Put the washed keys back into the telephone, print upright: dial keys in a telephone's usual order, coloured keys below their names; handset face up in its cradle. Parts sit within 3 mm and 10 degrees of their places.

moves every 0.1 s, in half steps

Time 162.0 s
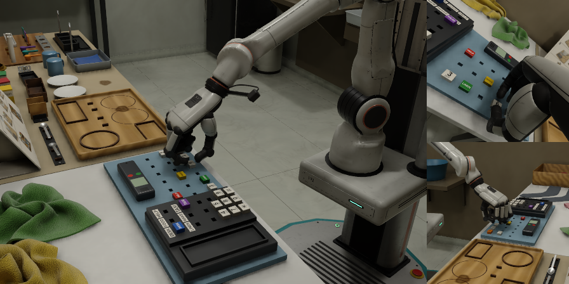C528 R491657517500600500411500454006t524547655i525587657m509562605r486557594l470556584e607546562

R502506500
R500504500
hold
hold
Rt500503500i501497500
Rt500505500i501494500
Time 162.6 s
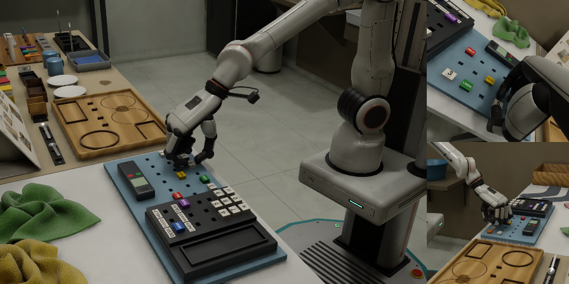C528 R491658517500600500411500454004t524548655i525586657m509562605r486557594l470556584e606546562

hold
Rt500504500i500494500
Rt500501499i500498499
Rt501503497i501496497m500500498r500500497l500500498
Rt501506496i501495496m500499495r500500496l501500496
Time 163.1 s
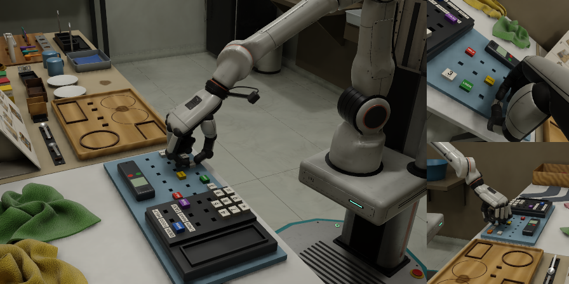C528 R491658517500600500411500454002t524549655i526582657m509562604r486557592l470556583e606546562

Rr500500496
R502496500t501507497i501494497m500500495r500500496l501501496
R502484500m500500495r500500496l501501496
R502468498r500500496
R503446486m500500496r500501496l500501497
